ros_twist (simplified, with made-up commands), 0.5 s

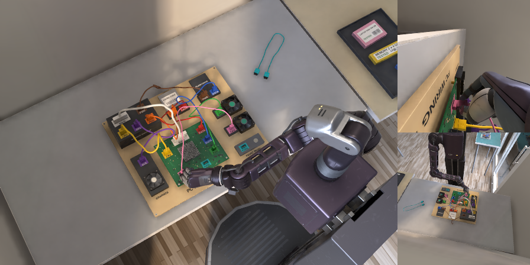R 376 152 37, 81 5 -59, 11 97 23, 0, tips 6 35 101, 13 53 107, 6 37 53, -9 36 47, -18 35 43. Base. Camera -14 502 1583, 28 -29 -92, -66 -75 3

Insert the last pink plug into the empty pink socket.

twist: {linear: {x: 0.000, y: 0.003, z: 0.009}, angular: {x: -0.16, y: -0.08, z: -0.01}}
gripper: {position: 0.000}
thumb: {thumb_x: -0.001, thumb_y: -0.020, thumb_z: 0.014}
index: {index_x: -0.005, index_y: 0.018, index_z: 0.017}
middle: {middle_x: 0.000, middle_y: 0.000, middle_z: 0.000}
ring: {ring_x: 0.000, ring_y: 0.000, ring_z: 0.000}
little: {little_x: 0.000, little_y: 0.000, little_z: 0.000}
cmd_vel: {linear: {x: 0.000, y: 0.000}, angular: {z: 0.000}}
